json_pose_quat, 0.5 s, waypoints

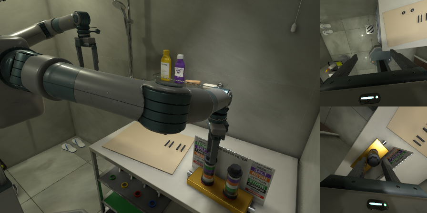R 470 -687 180, 0 0 -100, 87 50 0, 63. L 490 103 445, 0 0 -100, 0 -100 0, 128. Base. Camera -158 -860 678, 75 52 -41, 57 -82 1
{"right": {"position": [0.470, -0.687, 0.180], "rotation": [0.001, -0.502, -0.865, 0.001], "gripper": 0.063}, "left": {"position": [0.490, 0.103, 0.445], "rotation": [0.001, -1.000, 0.000, 0.001], "gripper": 0.128}, "base": [0.000, 0.000, 0.000]}

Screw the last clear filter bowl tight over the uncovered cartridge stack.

{"right": {"rotation": [-0.001, -0.563, -0.827, -0.001], "gripper": 0.027}, "left": {"rotation": [0.000, -1.000, 0.000, 0.001]}}
